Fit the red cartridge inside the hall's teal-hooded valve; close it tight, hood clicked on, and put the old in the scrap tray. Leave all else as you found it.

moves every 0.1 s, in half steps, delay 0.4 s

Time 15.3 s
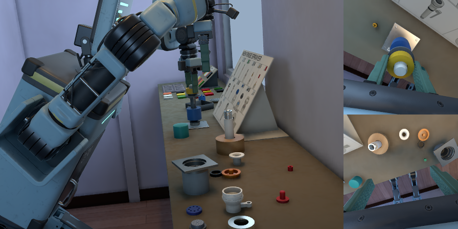C513 R521536532501600500491500400110e478511476 L514569639501600499545499411047e451518684

L497496497501392502500
L497496497501392502500
L497496497501424502500
L497496497499468502500
hold
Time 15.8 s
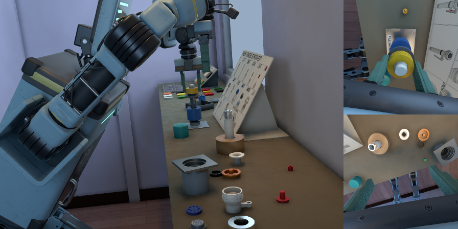C513 R521536532501600500491500400110e478511476 L514569639501600500600499494047e447510679

L499496498499500502500
L498500499500500500500
hold
hold
hold
hold
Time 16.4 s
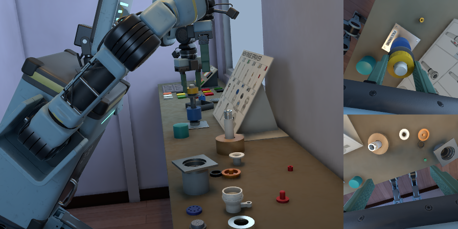C513 R521536532501600500491500400110e478511476 L513569639501600500592499539047e445504674

L500500500500500500500
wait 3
L500500500500500500510
L500500500500500500509
hold
hold
L498498499499518502500
L498498499499562502500
L501498498499596502500
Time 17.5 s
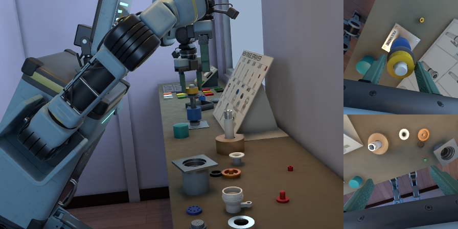C513 R521536532501600500491500400110e478511476 L513569639501600500592499539057e445504674

L500498500500608500500
L500500500498610499500
L500502500499610502500
L500500500500608500500
L500500500498608499500
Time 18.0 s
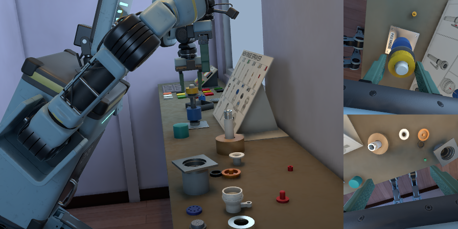C513 R521536532501600500491500400110e478511476 L513568639500600500600500499056e447508678

L500500500500610500500
L500500500500610500500
L501502498499610502500
L500502500499610502500
L500500500500608500500
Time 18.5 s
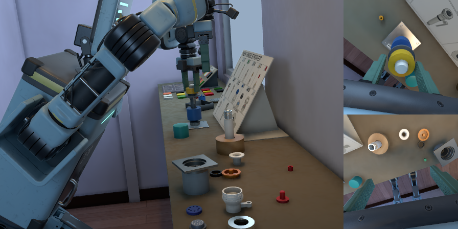C513 R521536532501600500491500400110e478511476 L513568639500600500549500413056e450517684

L500500500500608500500
L500500500500610500500
L500500500500610500500
L500502500499610502500e510522507
L500500500499610502500
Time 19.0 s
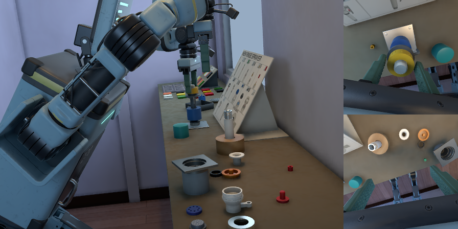C513 R521536532501600500491500400110e478511476 L513569639500600500450500414056e453523686

L500500500500610500500
L500500500498608499500
L500502500500608500500
L502502501500610500500
L500500500500610500500
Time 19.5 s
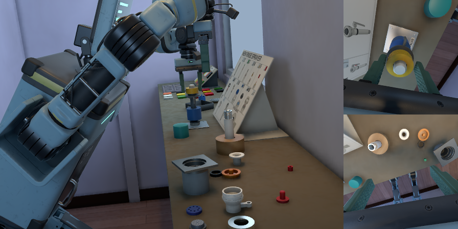C513 R521536532501600500491500400110e478511476 L513569639500600500401500511056e455528688

L500500500499610502500
L500500500499610502500e507514504
L500500500498610499500
L500500500498592499500
L500500500500548500500
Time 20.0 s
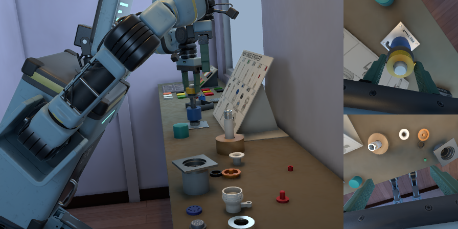C513 R521536532501600500491500400110e478511476 L513569639500600500450500586056e456530689

L500500500500514500500
hold
hold
L500500500500500500487
hold
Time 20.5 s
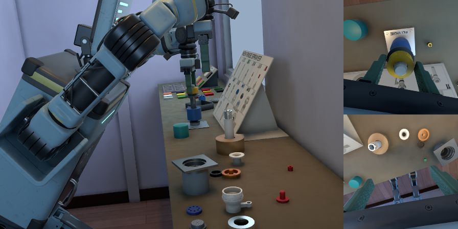C513 R521536532501600500491500400110e478511476 L513569639500600500531500595056e458533689

hold
L500500500500498500492
L500500500500482500500
L500500500500440500500
L500500500502404501504
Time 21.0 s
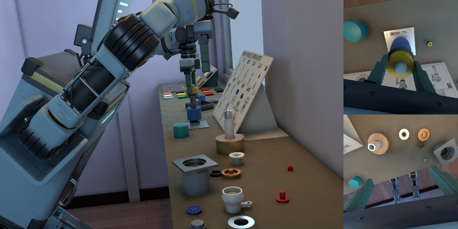C513 R521536532501600500491500400110e478511476 L513569639500600500532500595047e457533689

L500500500502392501500e499494498
L500500500502392501500
L499500502502390501500
L499500502502390501500
L499500502502390501500
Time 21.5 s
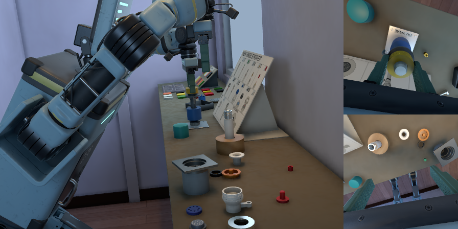C513 R521536532501600500491500400110e478511476 L513569639500600499481500598047e457532689

L499500504502390501500
L499500504502390501500e497490497
L499500504502390501500
L499500504502390501500
L497500503501390502500
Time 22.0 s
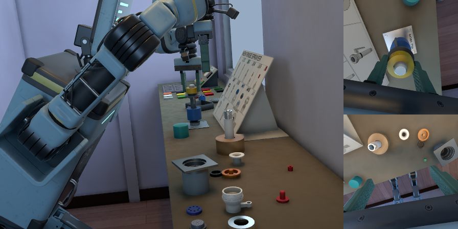C513 R521536532501600500491500400110e478511476 L513569639500600499406501533047e455529688

L497500503501390502500
L497500503501390502500
L495500503501390502500
L495500503502390501500e493486494
L495500503501390502500
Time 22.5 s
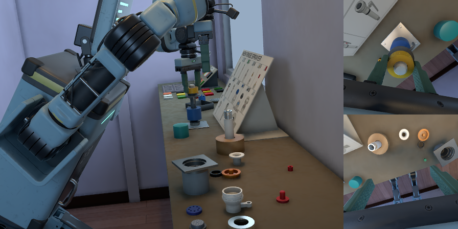C513 R521536532501600500491500400110e478511476 L514568639501600499424500435047e454525687

L495500503499390502500
L495500503502392501500
L495500503502392501500
L496500501502390501500
L496500501502390501500
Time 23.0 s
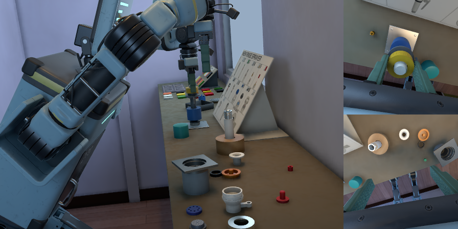C513 R521536532501600500491500400110e478511476 L514568639500600500518500402047e452520685

L496500501502390501500
L496498501501390502500
L496498501499390502500
L496496501500408500500
L498496501502450501500
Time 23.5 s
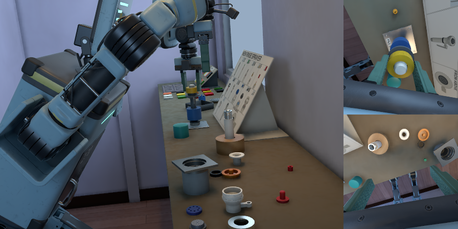C513 R521536532501600500491500400110e478511476 L514568639501600500594499465047e448513681

hold
hold
L500500500500500500500
hold
hold
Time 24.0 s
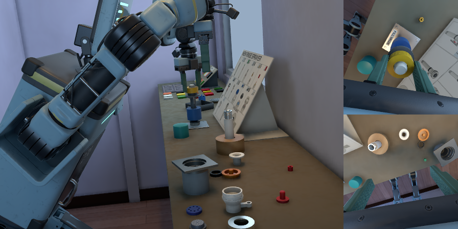C513 R521536532501600500491500400110e478511476 L513568639500600500592500538047e445505675

hold
L499500502500500500510
L499500502500500500509
L500500500500502500500
L499498498500532500500
L498498499499574502500
L499500502499600502500
L500500500500608500500
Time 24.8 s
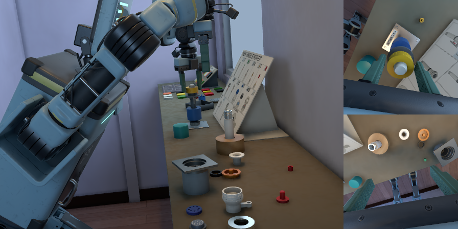C513 R521536532501600500491500400110e478511476 L513568640500600500592500539056e445505675

L501500498500610500500
L500500500500610500500
L500500500500610500500
L500502500499610502500
L500502500499608502500
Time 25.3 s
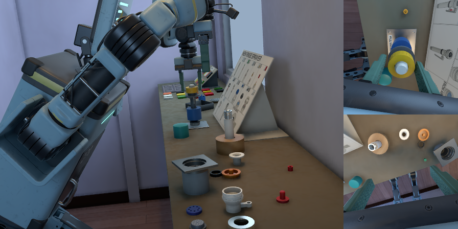C513 R521536532501600500491500400110e478511476 L513568639500600500596500472056e448511680

L500500500498608499500
L500500500500610500500
L500500500500610500500
L501500498499610502500
L500502500499610502500
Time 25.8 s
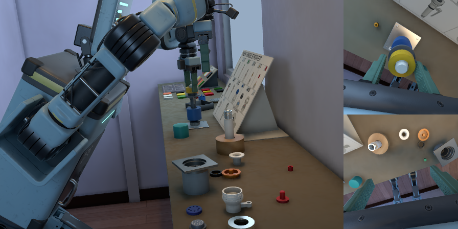C513 R521536532501600500491500400110e478511476 L513568639500600500524500403056e451519684

L500502500500608500500
L500500500498608499500e510522507
L500500500500610500500
L500500500500610500500
L501500498500610500500
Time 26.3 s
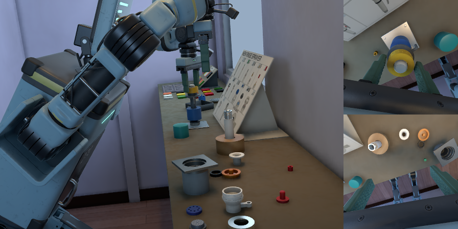C513 R521536532501600500491500400110e478511476 L513568639500600500428500431056e453524687

L500500500500610500500
L500502500500610500500
L500502500500608500500
L500500500499608502500e510516503
L500500500499610502500
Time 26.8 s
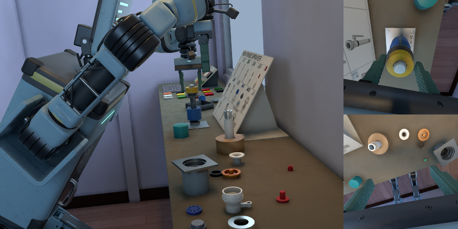C513 R521536532501600500491500400110e478511476 L513568639500600500404500527056e455528688

L500500500498610499500
L500500500498610499500
L500500500500580500500
L500500500500536500500
hold
